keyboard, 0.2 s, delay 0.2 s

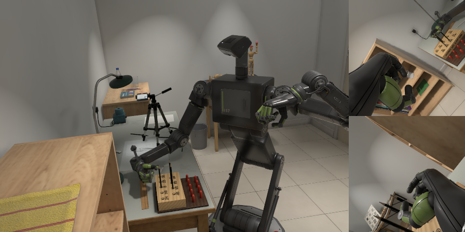R -144 695 1157, 88 -18 -44, -44 1 -90, 10, tips 18 29 107, 18 65 108, 6 43 73, -10 41 64, -21 39 58. L 312 421 954, -30 93 -19, 94 26 -21, 10, tips 18 -29 106, 18 -64 108, 7 -44 74, -10 -40 66, -21 -39 60. Base. Camera 837, -3 34 94, 100 8 0

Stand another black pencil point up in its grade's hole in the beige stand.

R> d13 r16 w32 i4 e6 j4 ring 0 -1 1
